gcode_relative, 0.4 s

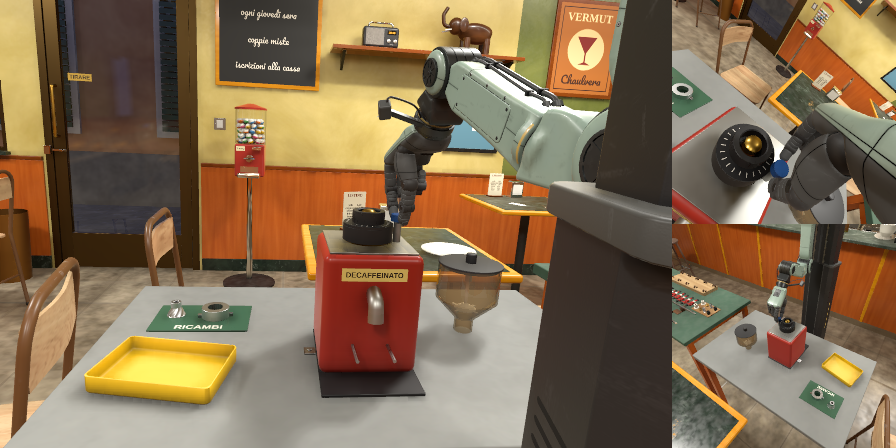R 483 194 274, 0 0 -100, 95 32 0, 16, tips 19 32 148, 20 81 150, 8 52 79, -13 50 70. Camera -325 216 418, 97 11 -21, 12 -99 5

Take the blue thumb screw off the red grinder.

G91 G1 X-0.2 Y0.4 Z0.1 A-0.1 B0.1 C-27.4 S14.1
M100 (thumb) -0.3 1.4 0.0
M100 (index) 0.1 -1.9 0.0
M100 (middle) -0.9 0.2 7.1
M100 (ring) 0.1 0.0 5.3
